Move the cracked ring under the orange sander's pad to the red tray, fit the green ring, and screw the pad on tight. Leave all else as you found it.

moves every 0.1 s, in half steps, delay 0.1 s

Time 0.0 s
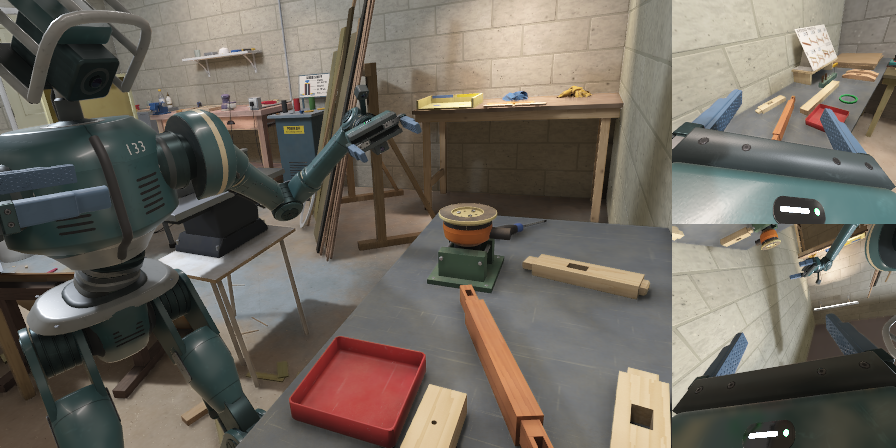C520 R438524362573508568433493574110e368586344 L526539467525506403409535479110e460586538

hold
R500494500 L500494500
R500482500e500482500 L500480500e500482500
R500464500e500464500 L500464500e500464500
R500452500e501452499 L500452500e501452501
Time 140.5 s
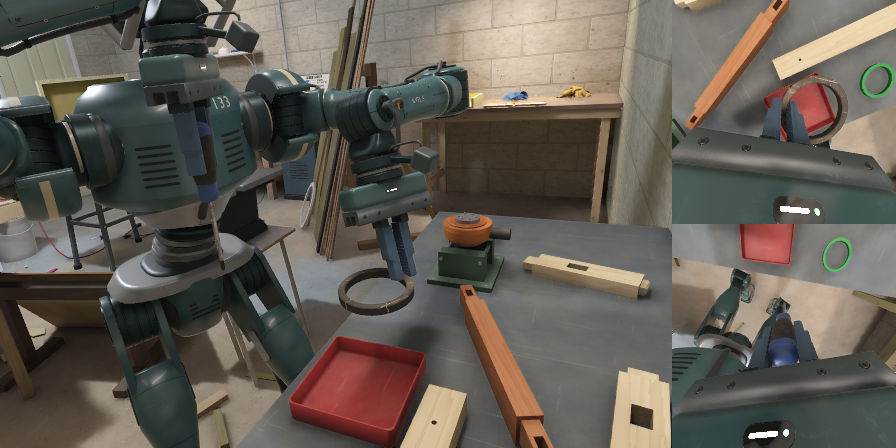C520 R460527384500600500489500401028e403492341 L518570384514595473410501457010e552518463

hold
hold
L492522500500502500500
L484546501500504500500
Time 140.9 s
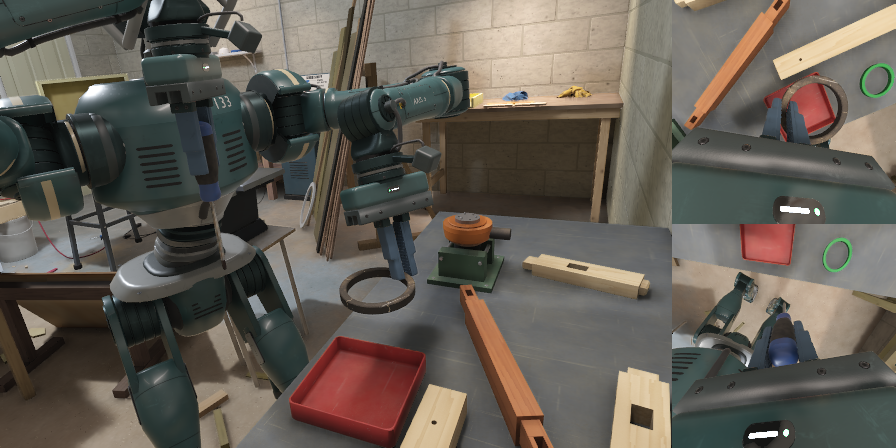C520 R461527384500600500489500401028e403492341 L519570385514595472410500457010e552518463

L475574503500506500500
L469588503500506500500
L467594504500506500500
L472584503500506500500
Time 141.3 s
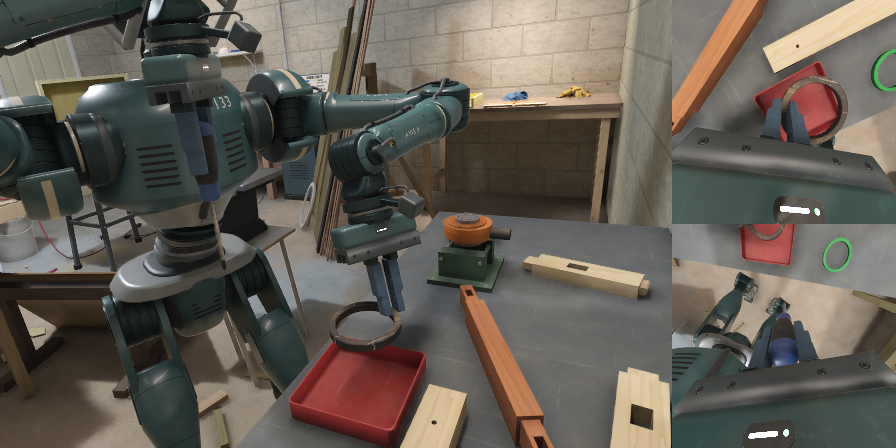C520 R461527384500600500489500401028e403492341 L513586385512595472408500461009e552525461

L479566501500506500500
L490544501500506500500
L497522500
hold
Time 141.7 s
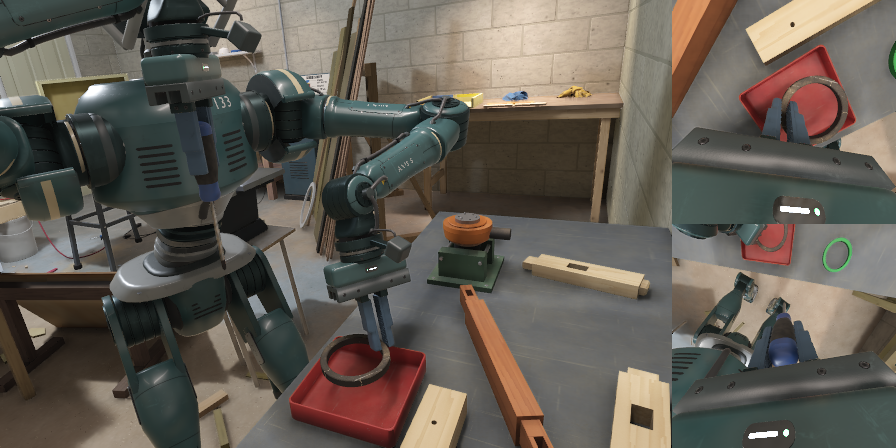C520 R460527384500600500489500401028e403492341 L510598386511595472407501464009e550532459

hold
hold
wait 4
L504516504
L506534506
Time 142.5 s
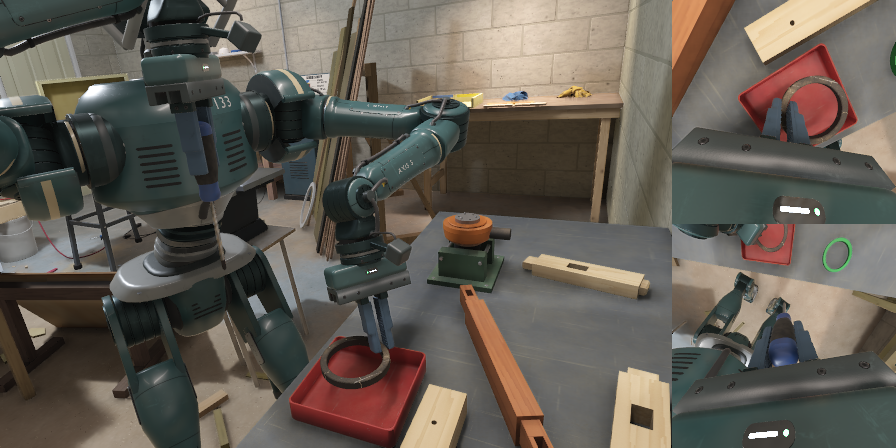C520 R460527384500600500489500401028e403492341 L510599386511595472407500465009e550533459

L506550506
L503552503
L500542503
L499530501
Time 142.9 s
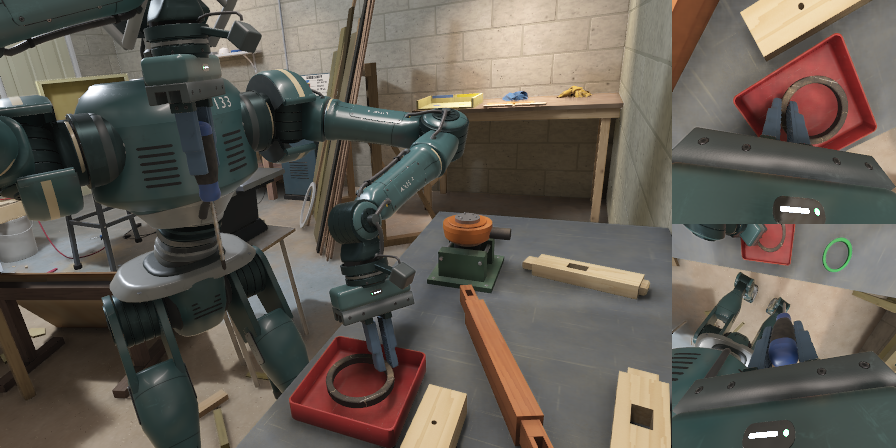C520 R461527384500600500489500401028e403492341 L511608387511595472407500464009e550537459

L500524500
L500520500
L500512500
Le500496497
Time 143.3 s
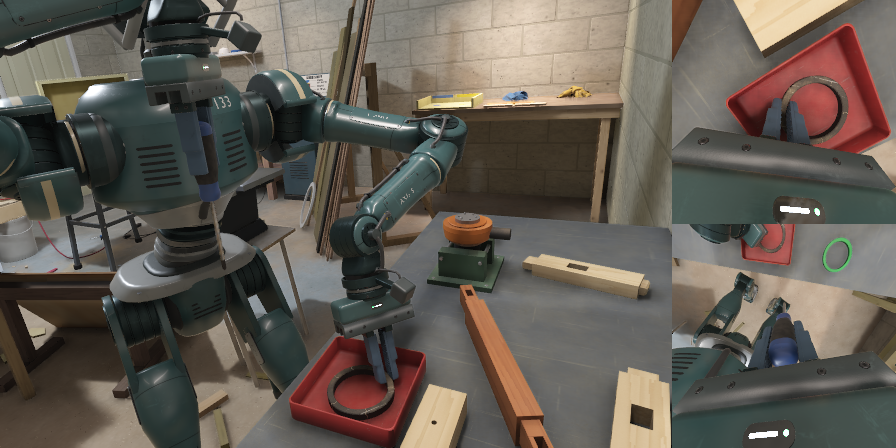C520 R461527384500600500489500401028e403492341 L510613387511595472407500464009e549540459

hold
hold
L500500500500500500506
hold
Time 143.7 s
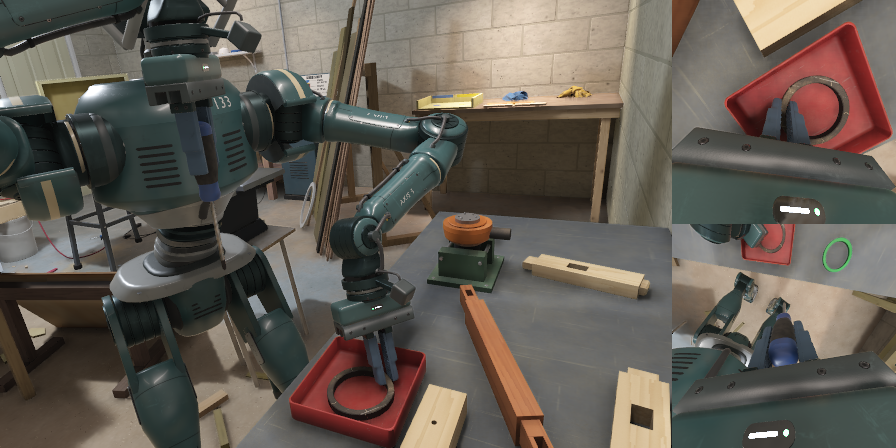C520 R460527384500600500489500401028e403492341 L510613387511595472407500464015e549539459

L500496500
L500476500
L499452496
L487440476500504500500
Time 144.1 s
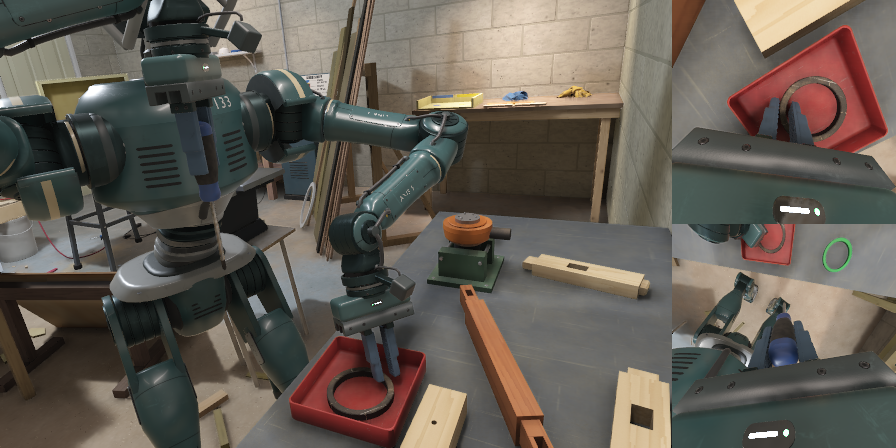C520 R461527384500600500489500401028e403492341 L511610387511595472407500464015e550538459

L472444452500506500500
L457466427500508500500
L450486411500510500500
L447498405500512500500
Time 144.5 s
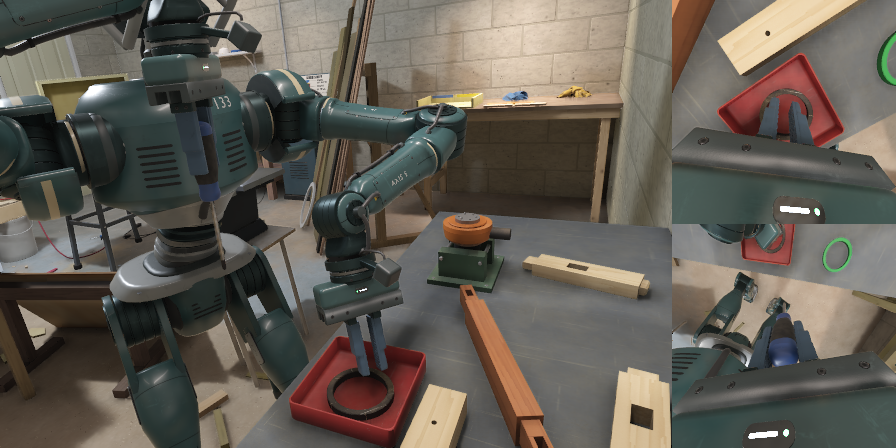C520 R460527384500600500489500401028e403492341 L503601373510595471405500470015e545534446

L446500404500512500500
L445502405500512500500
L445502405499512501500
L446500404499512501500
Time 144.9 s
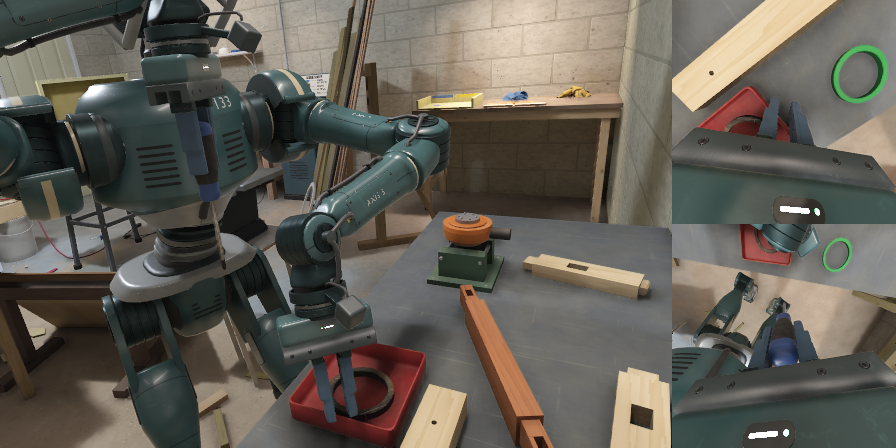C520 R460527384500600500489500401028e403492341 L493601355507595471403500477015e536535432

L449502407499512499500
L452514415499512499500
L459528428500514500500
L476534456499512501500
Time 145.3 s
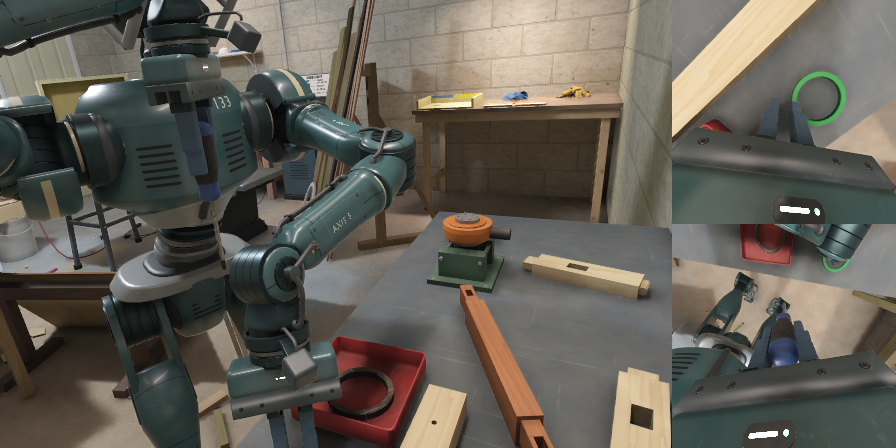C520 R460527384500600500489500401028e403492341 L482603337505595470401500486015e520538418

L491532483497508500500
L503522497499504499500
L501512499
L500504500500502500500e500492497
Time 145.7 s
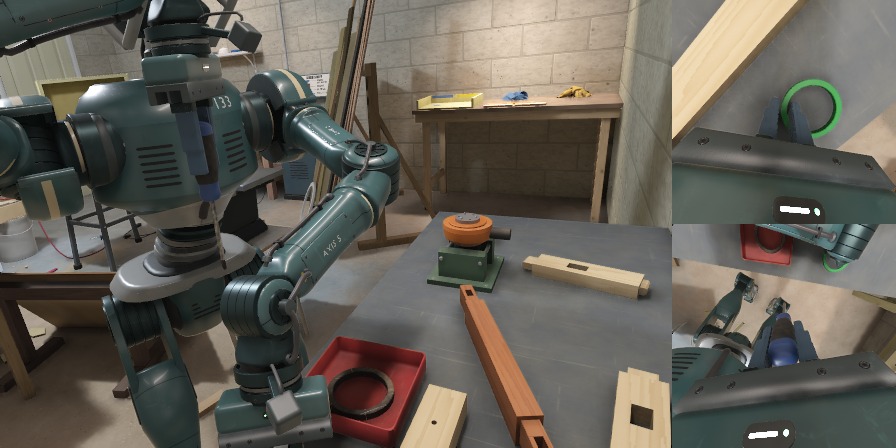C520 R461527384500600500489500401028e403492341 L480608333503595470400500491015e513541415

Le503494500
hold
hold
hold
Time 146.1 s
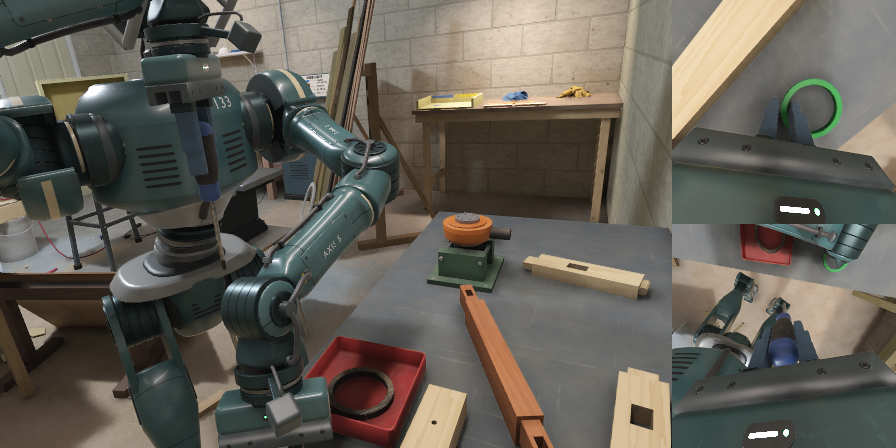C520 R461527384500600500489500401028e403492341 L480609333503595470400500492015e513541415

L499514501
L496526504
L496530504
L499524501
L499514501
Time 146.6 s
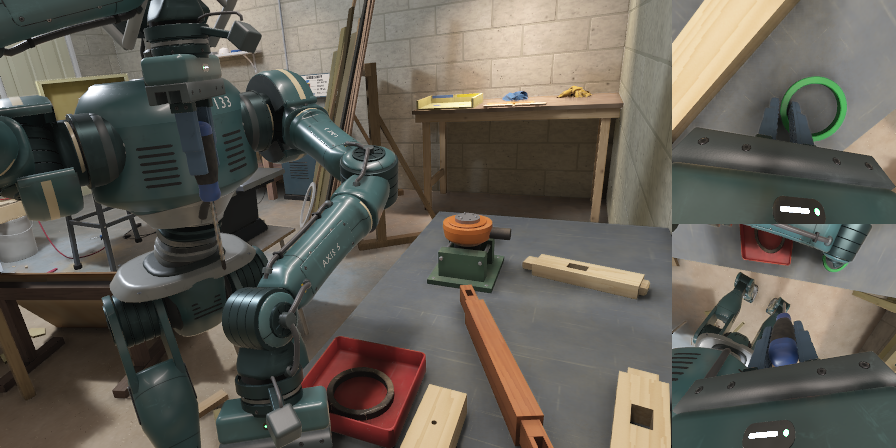C520 R460527384500600500489500401028e403492341 L479613334503595470400500492015e512543415

L497504500
hold
hold
L501500499500498500492
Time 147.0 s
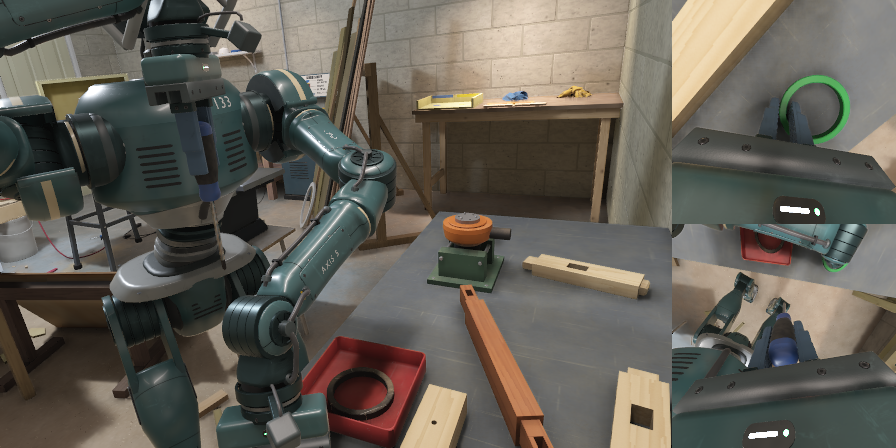C520 R460527384500600500489500401028e403492341 L479615334503595470400500492015e511544415

hold
L500500500
hold
hold
hold
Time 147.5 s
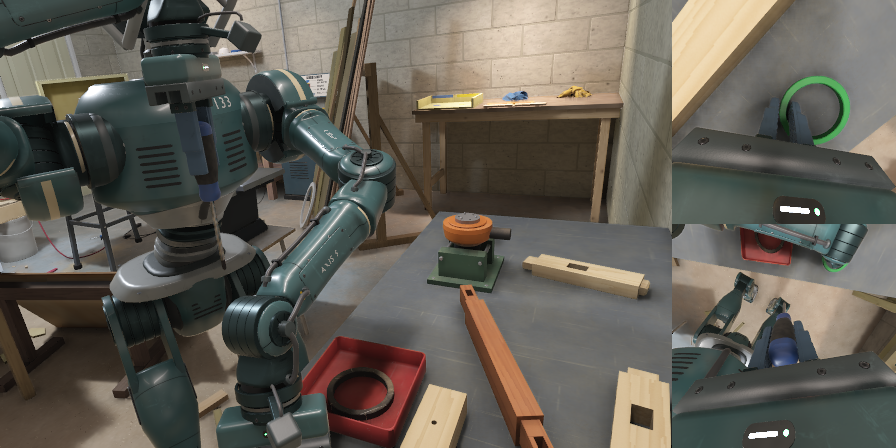C520 R460527384500600500489500401028e403492341 L479615334503595470400500491015e511544415

hold
hold
L500500500
L500492500
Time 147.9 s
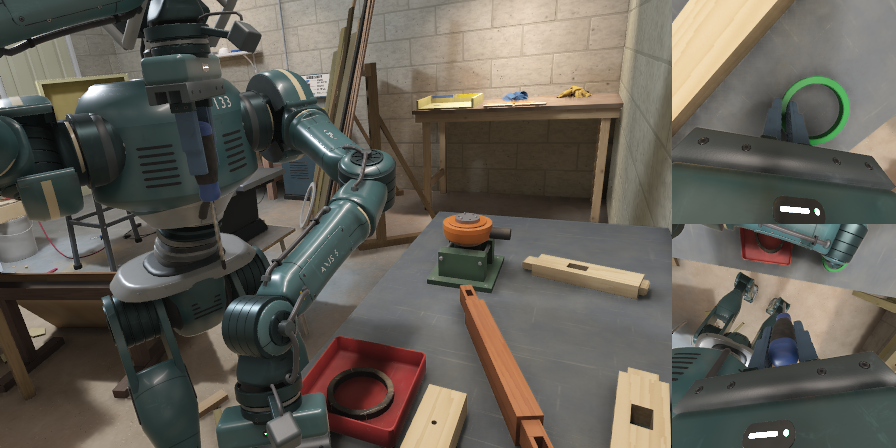C520 R460527384500600500489500401028e403492341 L479614334503595470400500491008e511544415

L500480500
L500456500
L500432500
L499410499
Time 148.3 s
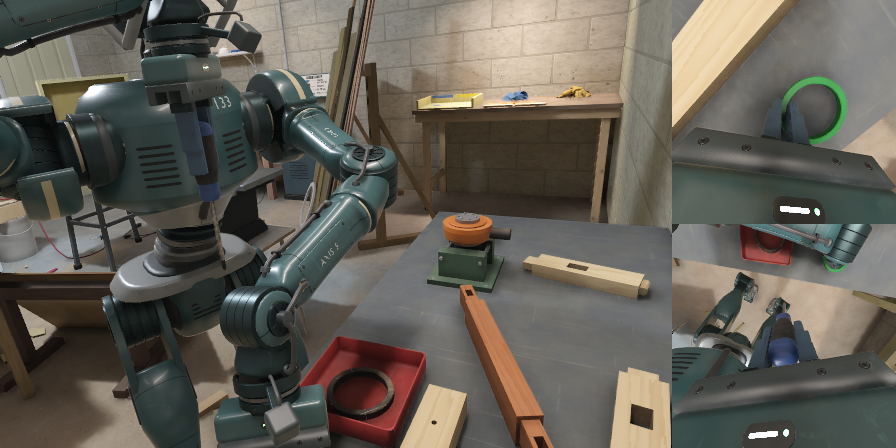C520 R461527384500600500489500401028e403492341 L479608334503595470400500491008e514540415

L499400499e516442499
L500400500
L500408500
L500428500499500501500
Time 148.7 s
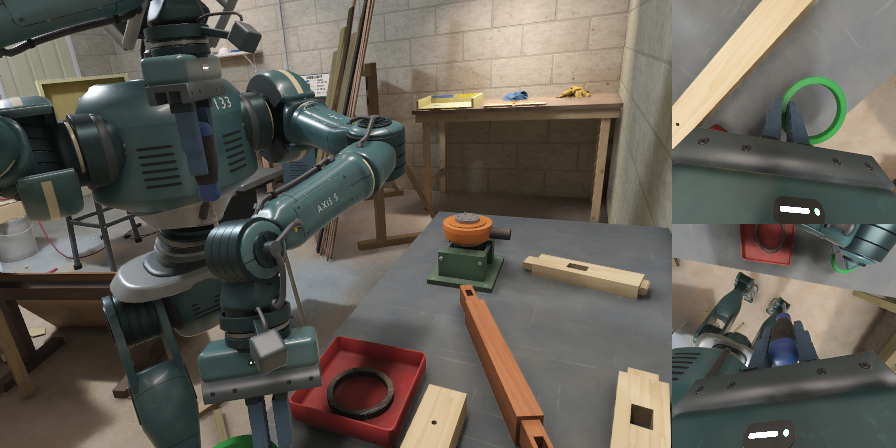C520 R460527384500600500489500401028e403492341 L479591334503595469400500491008e516531415

L500452500
L500478500
hold
hold
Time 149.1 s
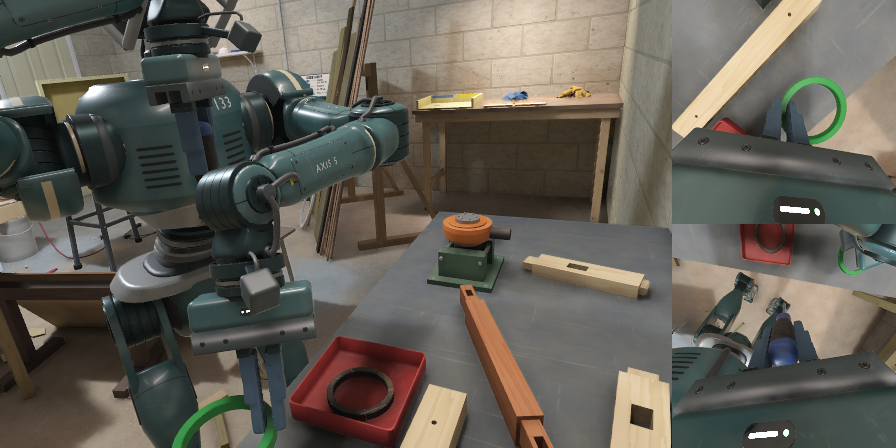C520 R461527384500600500489500401028e403492341 L479580334503595469400500491008e517526415

hold
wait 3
L500502500
hold
hold
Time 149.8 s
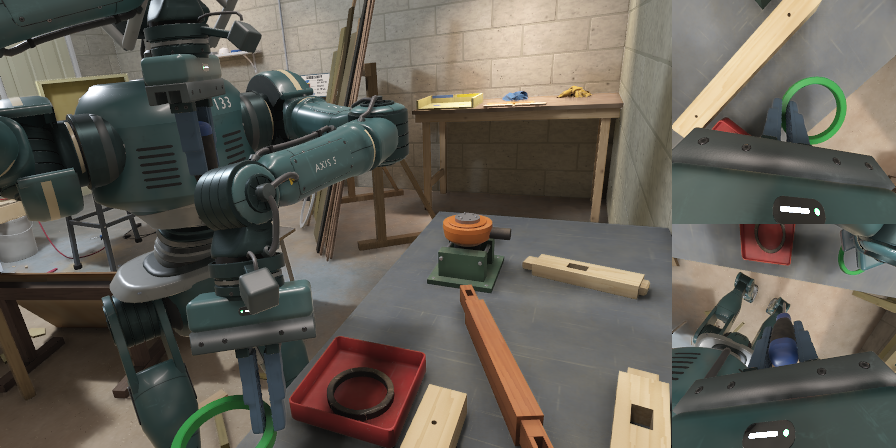C520 R460527384500600500489500401028e403492341 L479580334503595469400500491008e517526415

hold
B500502503
B501506511
B501512523
B502518536
